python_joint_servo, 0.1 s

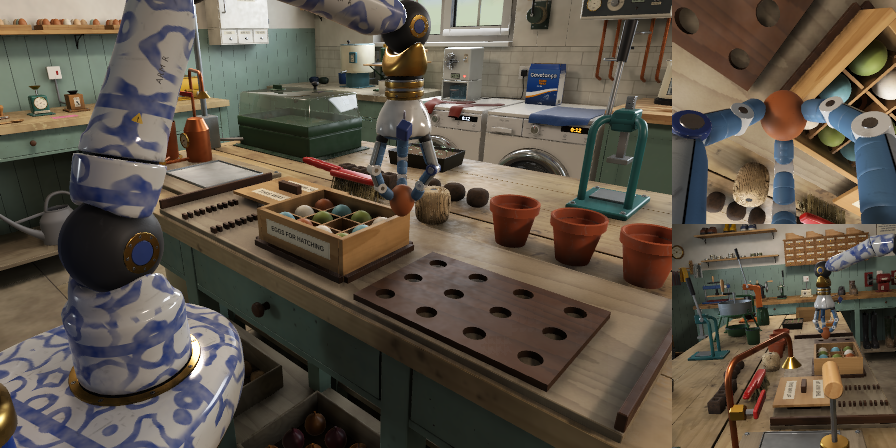R joints 3 19 -31 94 10 70 -117, 457 -211 145, 0 -1 -100, 15 99 -1, 33, tips 0 -26 146, 21 12 146, -20 12 147. Torso joints 483. Base. Camera -272 -478 386, 82 44 -36, 47 -88 -2
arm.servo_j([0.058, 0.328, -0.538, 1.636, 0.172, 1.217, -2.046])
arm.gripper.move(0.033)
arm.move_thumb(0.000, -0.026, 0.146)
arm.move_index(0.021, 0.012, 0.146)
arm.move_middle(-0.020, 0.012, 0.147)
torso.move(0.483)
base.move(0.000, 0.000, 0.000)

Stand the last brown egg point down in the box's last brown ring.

arm.servo_j([-0.066, 0.249, -0.500, 1.741, 0.122, 1.177, -1.892])
arm.gripper.move(0.018)
arm.move_thumb(0.000, -0.021, 0.145)
arm.move_index(0.015, 0.009, 0.144)
arm.move_middle(-0.014, 0.008, 0.144)
